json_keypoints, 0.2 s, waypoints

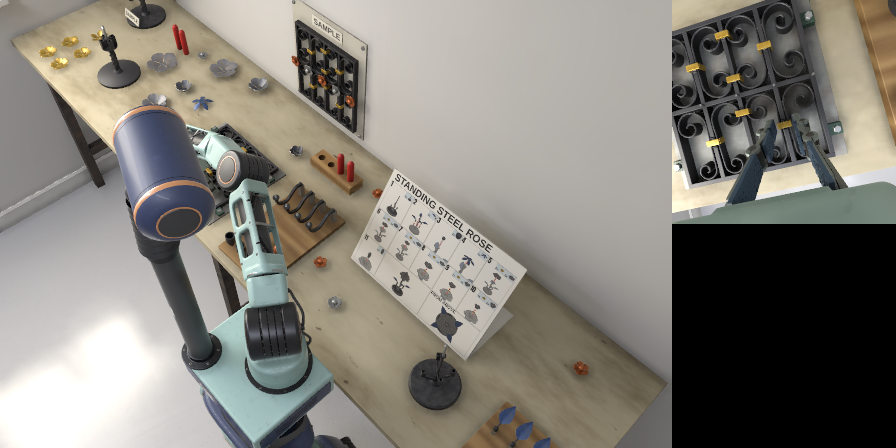R 268 636 40, 27 -1 -96, -1 -100 1, 29. Base. Camera -276 -530 1468, 40 45 -80, 74 -67 0
{"arm": {"points": [235.7, 636.8, 155.5, 268.5, 660.5, 39.8, 268.2, 611.1, 40.2]}, "base": [0.0, 0.0, 0.000]}

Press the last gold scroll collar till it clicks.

{"arm": {"points": [235.1, 636.7, 155.8, 268.0, 664.4, 40.2, 267.7, 607.3, 40.5]}, "base": [0.0, 0.2, 0.000]}
